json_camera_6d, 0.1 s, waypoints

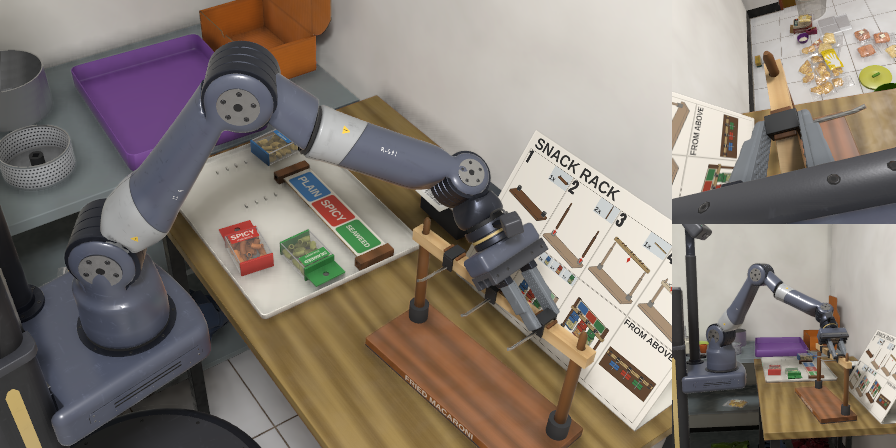R 290 129 1205, 51 86 -5, -77 43 -48, 30. Base. Camera 1121, 0 -75 -67
{"arm": {"position": [0.290, 0.129, 1.205], "rotation": [0.393, -0.278, -0.877, -0.767, 0.427, -0.479], "gripper": 0.030}, "base": [0.000, 0.000, 0.000]}

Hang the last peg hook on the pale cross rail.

{"arm": {"position": [0.289, 0.128, 1.205], "rotation": [0.390, -0.275, -0.879, -0.772, 0.422, -0.475], "gripper": 0.026}, "base": [0.000, 0.000, 0.000]}
